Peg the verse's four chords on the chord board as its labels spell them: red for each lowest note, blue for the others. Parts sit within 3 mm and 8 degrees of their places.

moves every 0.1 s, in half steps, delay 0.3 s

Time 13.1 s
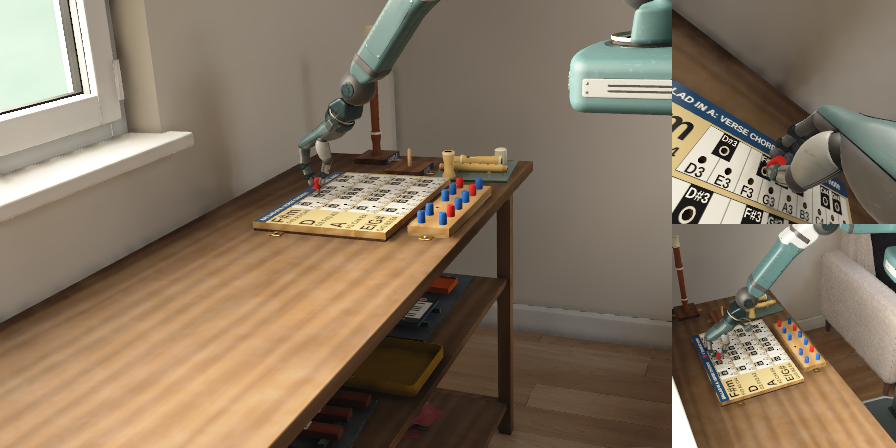C518 R480618699500600500421500561007t516535624i524557626m507558625e556504647

R501512498
R500512500
R500512500
R500512500
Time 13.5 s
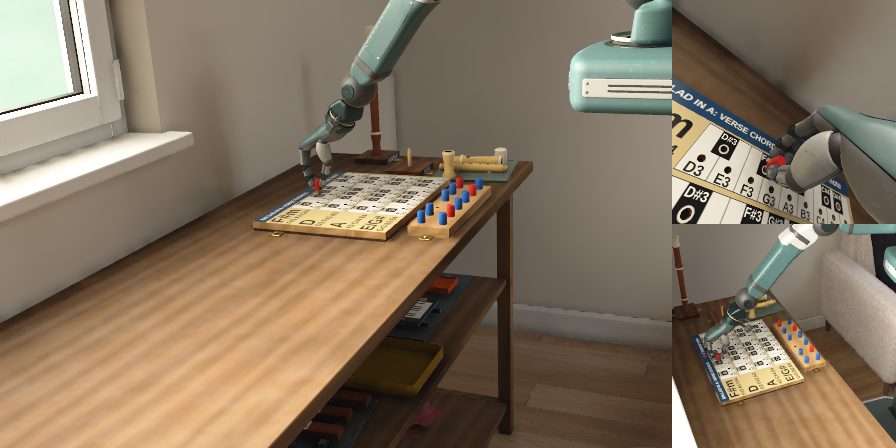C518 R481620699500600500421500561007t516535624i524557626m507558625e555505647

R500508500
hold
hold
hold
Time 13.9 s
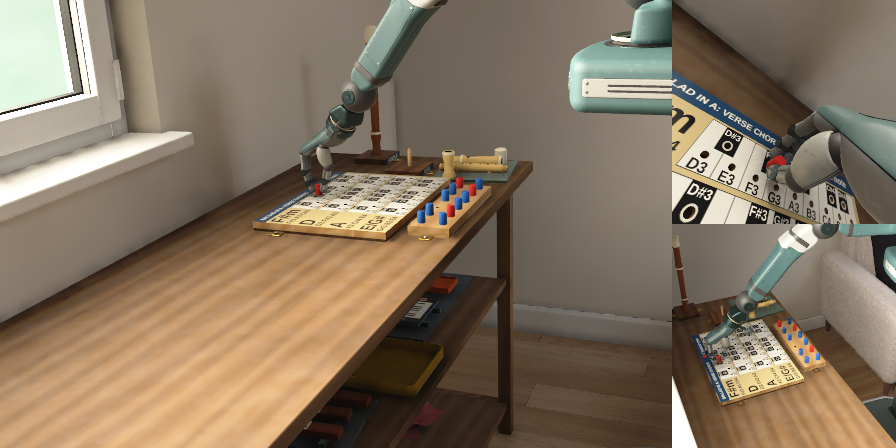C518 R481622699500600500421500561007t516535624i524557626m507558625e555507647

Rt501507498i499496498m500496498
Rt500501500i500499500m500499500
Rt500498500i500502500m500502500
Rt500496500i500504500m500504500
Rt500493500i501510500m500509500
